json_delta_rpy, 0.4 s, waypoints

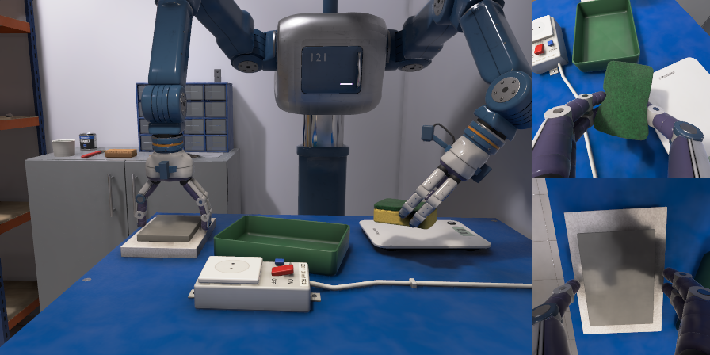R 526 -337 42, -12 0 -99, 0 100 0, 115, tips 0 -67 145, 12 65 147, -12 65 147. L 625 112 94, -16 -57 -81, -91 40 -10, 44, tips 0 33 146, 12 -28 147, -12 -28 147. Camera 1373 -98 293, -98 -6 -19, -6 100 0

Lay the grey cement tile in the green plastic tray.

{"right": {"position": {"x": -0.7, "y": 0.5, "z": -5.3}, "rotation": {"roll": 0.0, "pitch": -0.3, "yaw": 0.0}, "grip": 0.90, "thumb": {"thumb_x": 0.0, "thumb_y": 3.5, "thumb_z": 0.0}, "index": {"index_x": 0.0, "index_y": -2.4, "index_z": 0.0}, "middle": {"middle_x": 0.0, "middle_y": -2.4, "middle_z": 0.0}}, "left": {"position": {"x": -0.2, "y": 0.0, "z": 0.3}, "grip": 0.23, "thumb": {"thumb_x": 0.0, "thumb_y": -5.2, "thumb_z": -1.0}, "index": {"index_x": 0.0, "index_y": 4.2, "index_z": -0.8}, "middle": {"middle_x": 0.0, "middle_y": 5.2, "middle_z": -0.9}}}
